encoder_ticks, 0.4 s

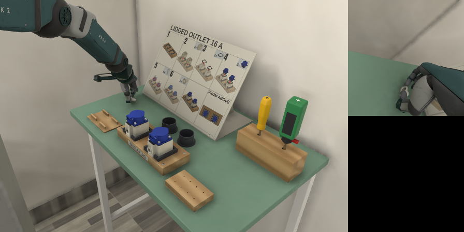R joints 44 99 35 9 -12, 590 -495 8, -7 -10 -99, 82 -57 0, 9, tips 18 28 106, 18 61 108, 6 44 70. Torso joints 838. Base. Camera -430 -175 608, 76 -37 -54, -44 -90 1
2545,3170,2447,2150,1916,9,18,28,106,18,61,108,6,44,70,838,0,0,2048

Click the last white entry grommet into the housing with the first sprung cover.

2546,3171,2445,2151,1916,19,17,23,107,17,71,107,6,44,73,838,0,0,2048
